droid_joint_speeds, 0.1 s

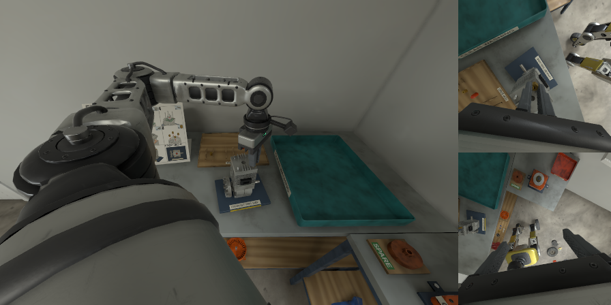R joints 159 38 -121 91 -39 107 -135, 345 -208 541, 0 0 -100, 0 -100 0, 110. L joints 86 75 -87 123 91 -86 -26, 358 291 209, 2 -7 -100, -96 -28 0, 12. Torso joints 471. Base. Head 53 42. Camera 90 67 551, 45 59 -67, 80 -60 0

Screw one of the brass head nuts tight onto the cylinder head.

[0.00, 0.00, 0.00, -0.01, 0.00, 0.00, 0.00, 0.00, -0.08, -0.11, 0.10, -0.13, 0.10, -0.16, -2.16, 0.94, -0.002, 0.000, 0.000, 0.00, 0.00, 0.00]
